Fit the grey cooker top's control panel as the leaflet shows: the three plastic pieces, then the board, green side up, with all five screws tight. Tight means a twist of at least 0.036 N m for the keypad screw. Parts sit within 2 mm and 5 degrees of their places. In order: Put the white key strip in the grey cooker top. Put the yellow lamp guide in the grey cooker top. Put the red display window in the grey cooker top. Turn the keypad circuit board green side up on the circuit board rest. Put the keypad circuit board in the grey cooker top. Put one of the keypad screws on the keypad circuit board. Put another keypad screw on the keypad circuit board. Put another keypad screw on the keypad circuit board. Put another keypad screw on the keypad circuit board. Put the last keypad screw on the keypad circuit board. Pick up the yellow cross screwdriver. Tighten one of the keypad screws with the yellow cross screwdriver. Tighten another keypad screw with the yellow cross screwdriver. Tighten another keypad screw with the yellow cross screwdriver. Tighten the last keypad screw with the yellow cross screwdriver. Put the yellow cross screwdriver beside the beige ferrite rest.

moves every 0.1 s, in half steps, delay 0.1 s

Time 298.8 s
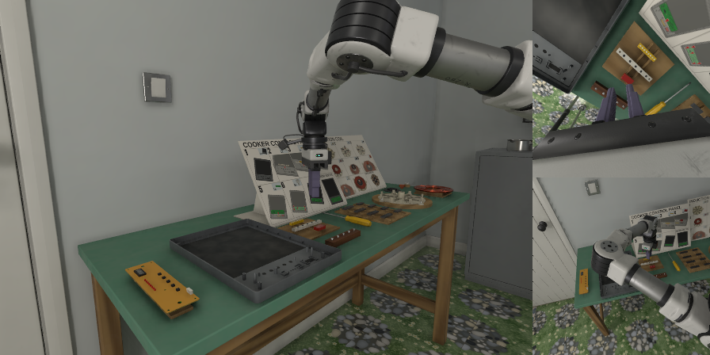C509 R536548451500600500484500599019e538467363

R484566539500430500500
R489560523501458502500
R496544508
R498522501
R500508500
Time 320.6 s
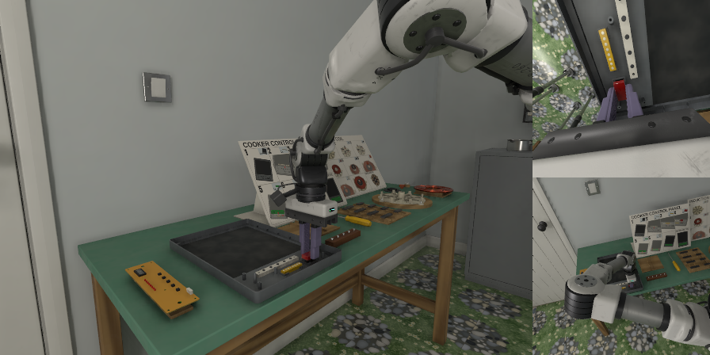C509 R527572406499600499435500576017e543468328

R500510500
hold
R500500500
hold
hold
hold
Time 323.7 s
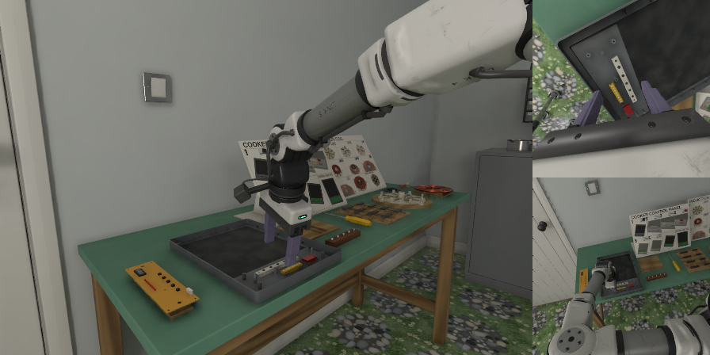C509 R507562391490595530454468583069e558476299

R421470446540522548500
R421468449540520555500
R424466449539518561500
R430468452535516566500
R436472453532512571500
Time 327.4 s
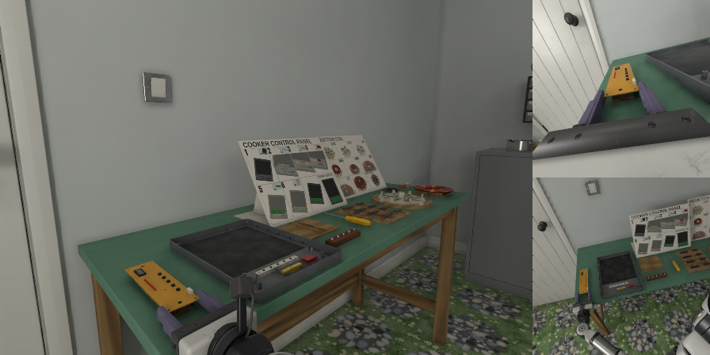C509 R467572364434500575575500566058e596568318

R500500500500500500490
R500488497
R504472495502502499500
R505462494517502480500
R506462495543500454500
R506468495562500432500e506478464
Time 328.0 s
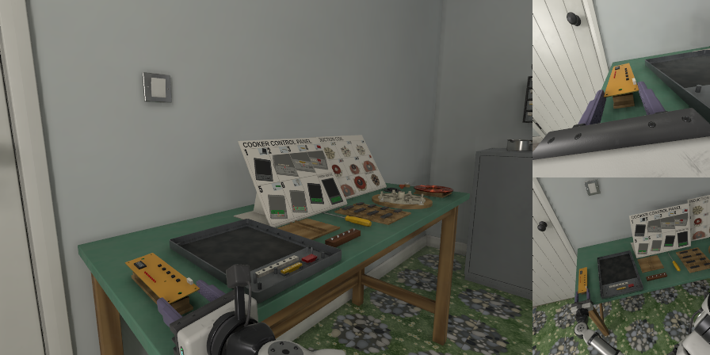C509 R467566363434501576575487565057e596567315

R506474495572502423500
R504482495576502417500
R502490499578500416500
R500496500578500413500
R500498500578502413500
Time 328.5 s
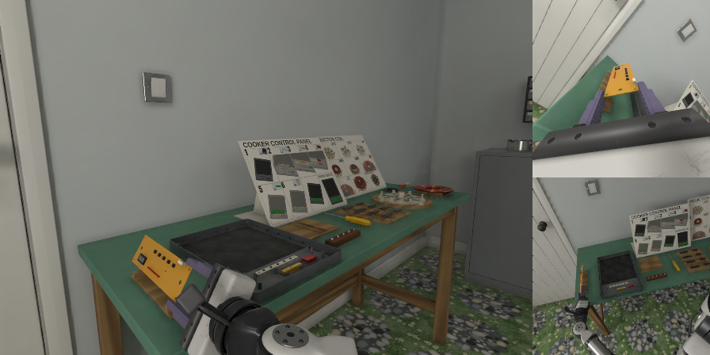C509 R468561362434500575535411530057e597561307

R499498498578500416500
R499498498578500416500
R500498500576500415500
R500500500576502415500
R500506500578502416500
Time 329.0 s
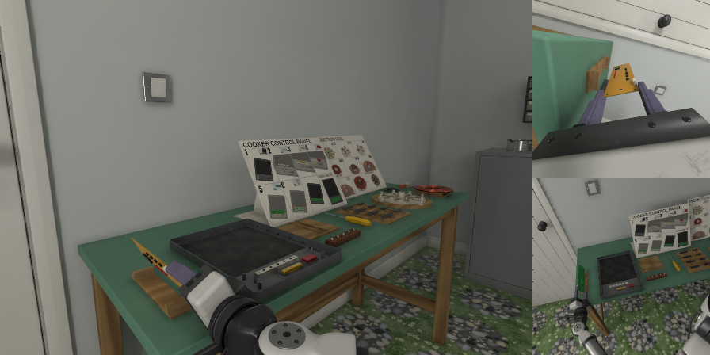C509 R468560362434500575460415465057e595553298

R500514500578500416500
R498522501573500420500
R497526502564500428500
R495530504543500451500
R495534506521500477500
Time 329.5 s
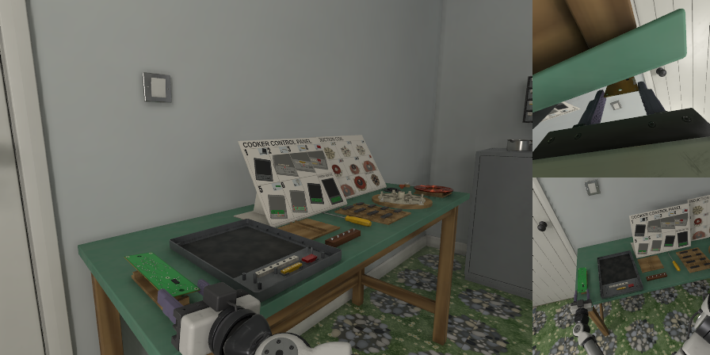C509 R468565362434500575425492434057e592546293

R496530505
R498524504
R500514500500500500500
hold
hold
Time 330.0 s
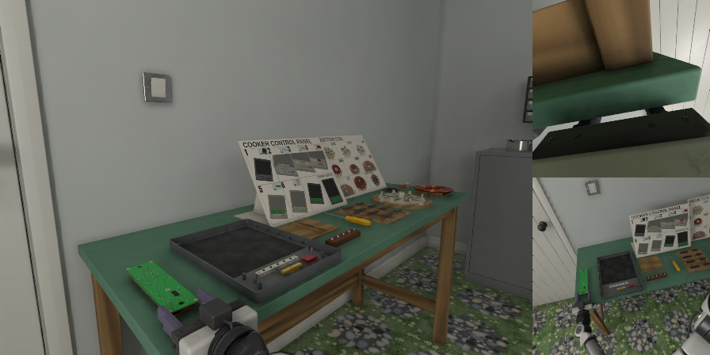C509 R467571363434500575425500434057e591548296

R500500500500500500500
hold
hold
hold
R500502500500500500510
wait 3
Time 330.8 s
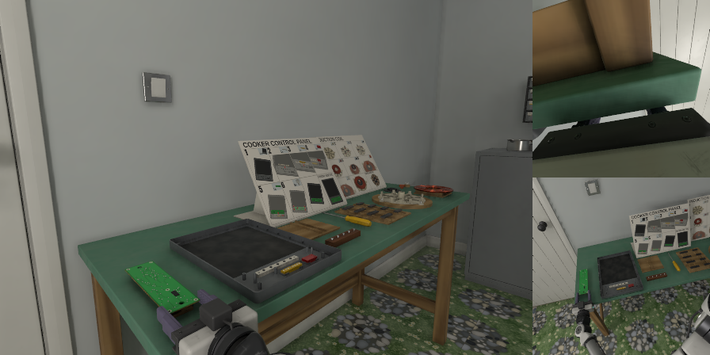C509 R467571363434500575425500434067e591549296

R500496500
R502486499
R501472494497502500500
R488456484492512499500
R474444474483522497500
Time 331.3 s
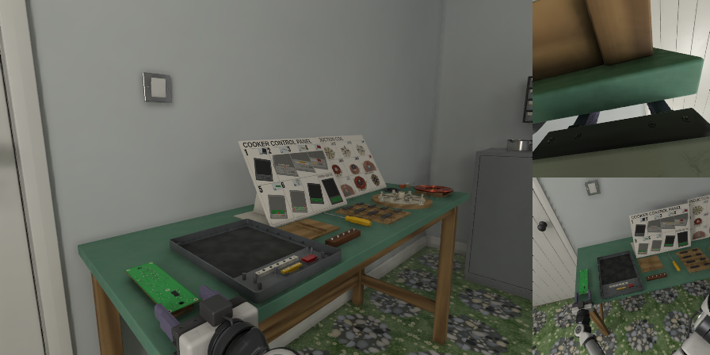C509 R467568363435500576424500435067e591547294

R458444473475532493500
R448450473471538487500
R443452480467538479500
R445452488463534470500
R448456503461526459500
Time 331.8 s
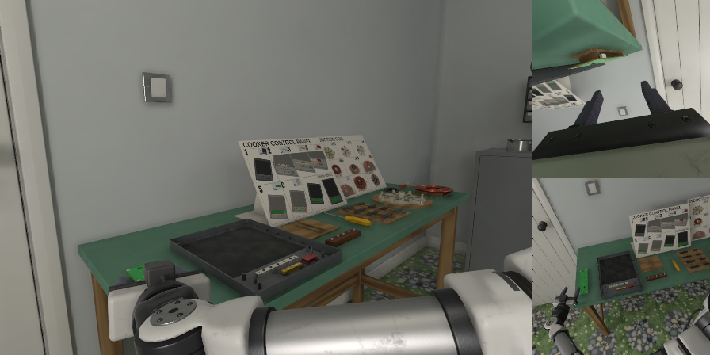C509 R457556356459523588409496459067e568519293

R453462514457516452500
R466476528454506447500
R479488535451496447500
R493504542448488449500
R505518544444482454500
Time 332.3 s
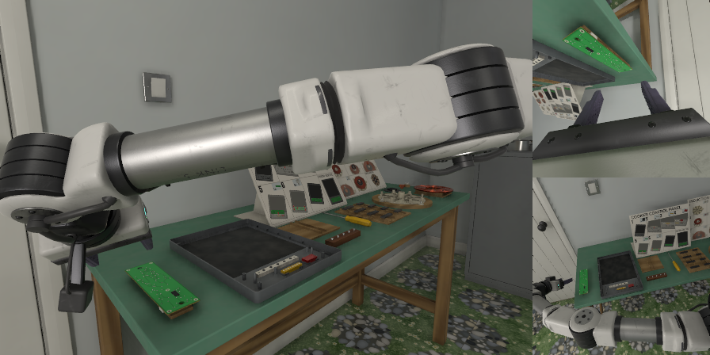C509 R447548359489566574408522467067e543494320

R517534547439480463500
R529546546434482474500
R541556542432484485500
R546560536435486495500e498444531
R539550526450492502500e501464522
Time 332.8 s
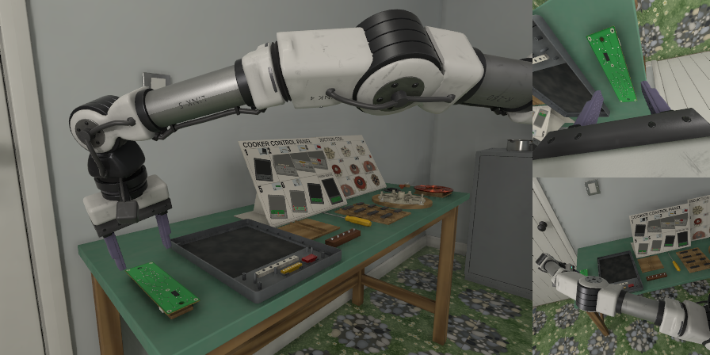C509 R452556370503596527422519440067e537480337

R527532517468496504500e498484514
R513516508484498502500e499494508
Re499498506
hold
hold
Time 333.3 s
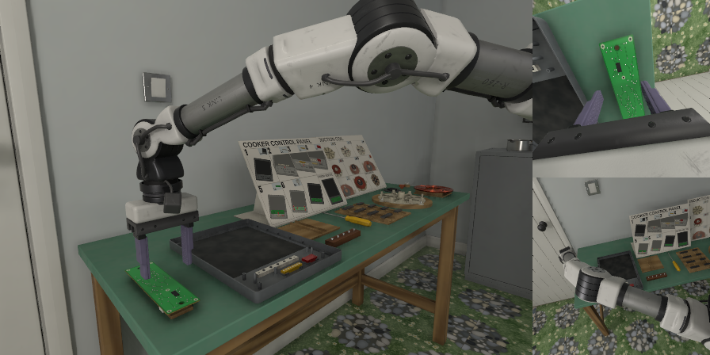C509 R458563374500600500425500434067e537475341

R505500489
R510502476
R512504469
R510504473
R507504482
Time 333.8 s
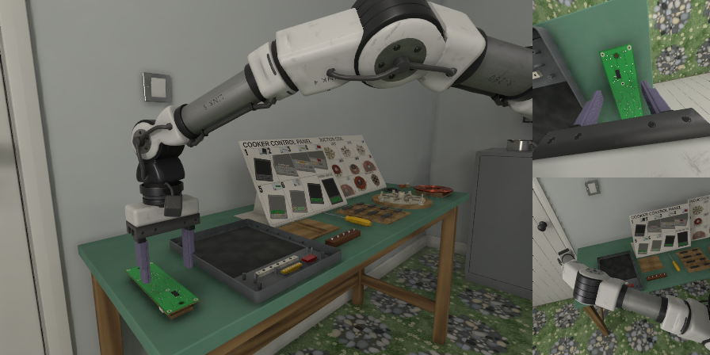C509 R459564370500600500425500434067e539474337

hold
hold
hold
R493508510
R484518519
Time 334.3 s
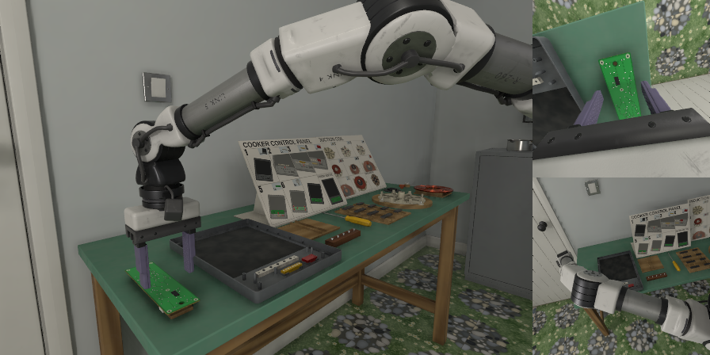C509 R460564368500600500425500434067e539473336

R479530525499500498500
R477532526
R484532519
R493528508
R500518500
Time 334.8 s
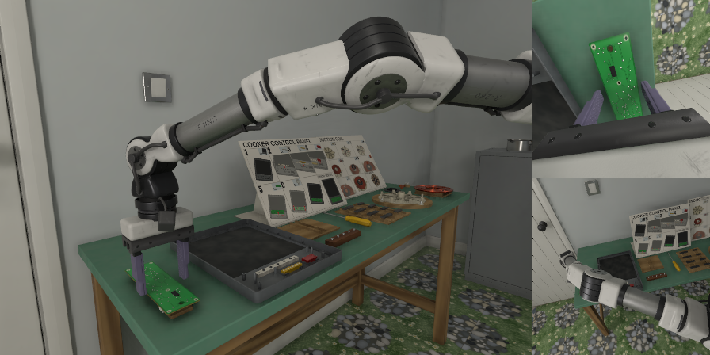C509 R456571373501600500425501434067e536482344

hold
hold
hold
R497500500500500500460
R497500500500500500460
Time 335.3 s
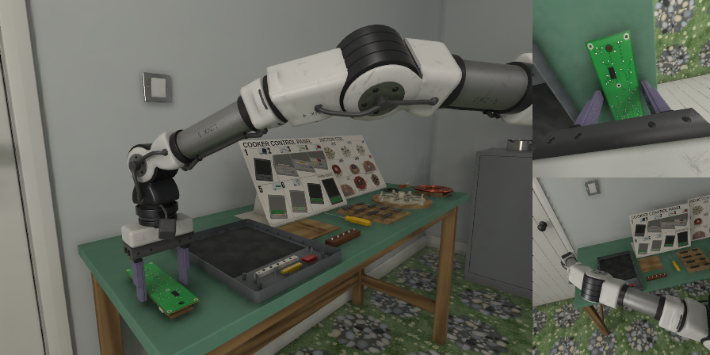C509 R456573373501600500425500434067e536483344

R500500500500500500460
hold
R500500500500500500460
R500500500500500500490
R501490502500500500490
R500476500500500500490
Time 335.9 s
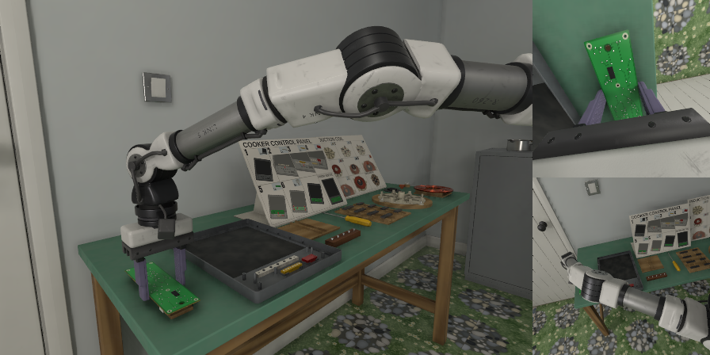C509 R456573373501600500425500434057e536483344

R510466507500512500500
R531466519500530500500
R550474531498550501500
R563488538500562500500e518466460
R568498542500568500500e515484457
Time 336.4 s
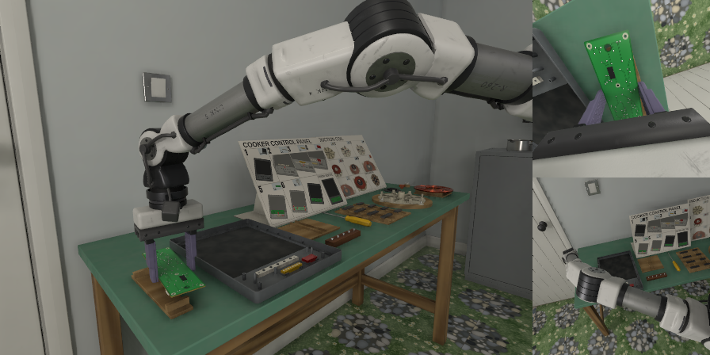C509 R461566377500600499413500450057e538475340

R568502542500570500500
R569500544500570500500
R569500544500570500500
R569500544500570500500
R568500542500570500500
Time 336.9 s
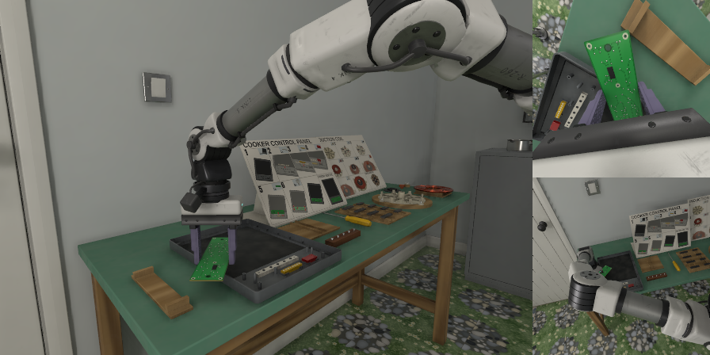C509 R479566388499600500401500511057e541470332

R568502542499568498500
R568500542500568500500
R563500538500562500500
R550500531500550500500
R530500520500532497500
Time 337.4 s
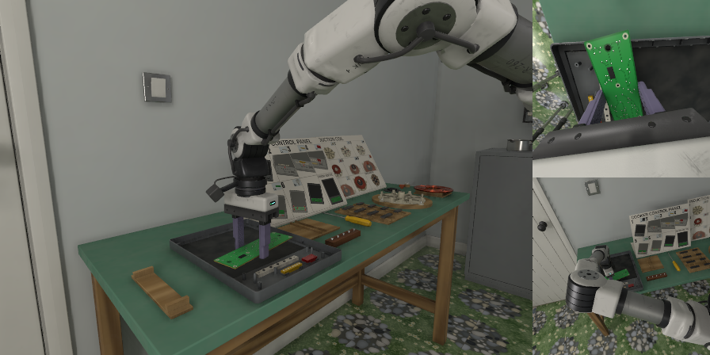C509 R496566398499600500425500566057e543466331

R514502509
R504500502500502500500
R500500500
hold
R505502496
